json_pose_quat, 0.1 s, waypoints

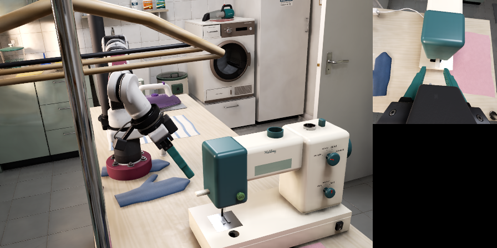R 76 -500 1137, 49 1 -87, 1 -100 -1, 46. Camera -126 -1206 1527, 27 89 -36, 95 -31 -6
{"arm": {"position": [0.076, -0.500, 1.137], "rotation": [0.004, -0.967, -0.002, -0.254], "gripper": 0.046}}

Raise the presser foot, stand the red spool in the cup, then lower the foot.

{"arm": {"position": [0.078, -0.501, 1.131], "rotation": [-0.002, -0.967, -0.001, -0.255]}}
